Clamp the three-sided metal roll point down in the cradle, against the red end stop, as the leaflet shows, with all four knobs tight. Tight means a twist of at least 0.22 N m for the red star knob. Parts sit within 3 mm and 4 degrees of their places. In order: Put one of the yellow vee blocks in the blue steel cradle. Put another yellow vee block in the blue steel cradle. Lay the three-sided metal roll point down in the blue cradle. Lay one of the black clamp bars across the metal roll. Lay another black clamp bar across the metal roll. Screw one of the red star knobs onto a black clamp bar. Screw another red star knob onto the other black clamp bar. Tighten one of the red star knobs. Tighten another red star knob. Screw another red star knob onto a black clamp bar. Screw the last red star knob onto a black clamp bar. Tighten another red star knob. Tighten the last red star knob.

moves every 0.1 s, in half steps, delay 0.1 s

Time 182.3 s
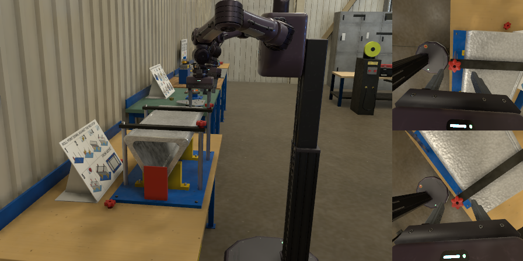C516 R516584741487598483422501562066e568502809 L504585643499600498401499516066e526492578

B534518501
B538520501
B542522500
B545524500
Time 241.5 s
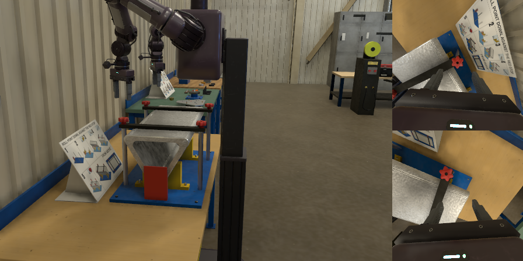C516 R448580769500600500464500593070e518491778 L421579656500600500423500563070e428468593

hold
hold
hold
hold
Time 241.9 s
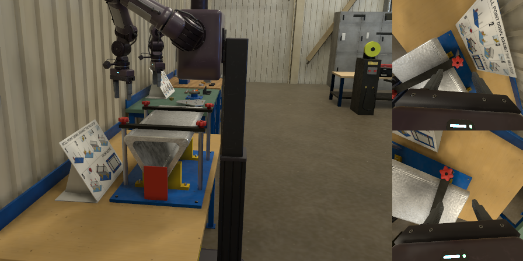C516 R448580769500600500464500593070e518491778 L421579656500600500423500563070e428468593

done
